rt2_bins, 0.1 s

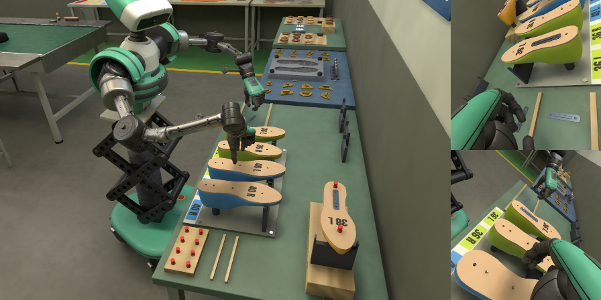R 525 -353 176, 2 1 -100, 4 100 1, 58, tips 15 10 124, 24 83 125, 6 83 125, -10 40 66, -21 39 60. L 498 86 113, 0 1 -100, -65 76 1, 12, tips 17 -28 106, 17 -66 108, 6 -44 74, -10 -40 66, -22 -39 60. Base. Camera 712 -1235 802, -21 80 -56, 97 23 -3

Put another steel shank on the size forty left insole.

0 128 128 128 128 128 128 101 128 128 128 128 128 128 128 128 128 128 128 128 128 128 128 128 143 124 128 128 142 223 128 128 128 128 128 128 128 128 128 128 128 128 128 128 128 128 128 128
